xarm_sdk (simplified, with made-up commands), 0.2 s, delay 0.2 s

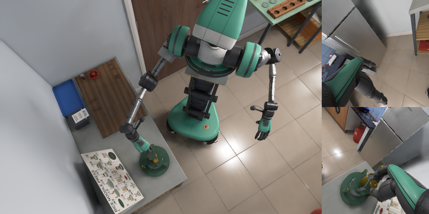R 617 -206 279, 0 -1 -100, 36 93 -1, 20, tips 15 31 123, 24 66 125, 6 66 125, -10 40 64, -21 39 58. L 226 441 121, -1 -1 -100, -98 -18 2, 96, tips 15 12 123, 21 -101 126, 4 -106 126, -13 -107 122, -28 -104 102. Base. Camera 837 48 1609, -35 -18 -92, -35 94 -5
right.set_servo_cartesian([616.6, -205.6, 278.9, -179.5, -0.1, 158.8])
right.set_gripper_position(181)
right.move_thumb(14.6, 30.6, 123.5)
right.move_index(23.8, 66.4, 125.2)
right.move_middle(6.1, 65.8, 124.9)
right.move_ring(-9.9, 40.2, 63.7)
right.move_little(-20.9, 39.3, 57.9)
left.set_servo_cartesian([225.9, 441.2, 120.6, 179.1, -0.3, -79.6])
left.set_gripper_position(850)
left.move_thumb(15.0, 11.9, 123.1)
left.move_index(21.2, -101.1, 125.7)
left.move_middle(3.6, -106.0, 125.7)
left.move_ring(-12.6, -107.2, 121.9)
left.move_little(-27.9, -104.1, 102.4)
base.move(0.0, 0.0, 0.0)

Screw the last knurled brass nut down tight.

right.set_servo_cartesian([616.5, -204.8, 279.2, -179.7, 0.3, 117.6])
right.set_gripper_position(41)
right.move_thumb(16.6, 41.8, 120.4)
right.move_index(22.7, 59.1, 123.4)
right.move_middle(6.0, 60.2, 123.1)
right.move_ring(-9.8, 40.0, 59.2)
right.move_little(-20.7, 39.3, 54.2)
left.set_servo_cartesian([225.6, 441.2, 120.8, 179.1, -0.2, -79.7])
left.move_thumb(15.0, 12.0, 123.5)
left.move_index(21.3, -104.9, 124.7)
left.move_middle(3.7, -106.2, 125.7)
left.move_little(-27.8, -104.4, 102.5)
base.move(-0.1, 0.0, 0.0)
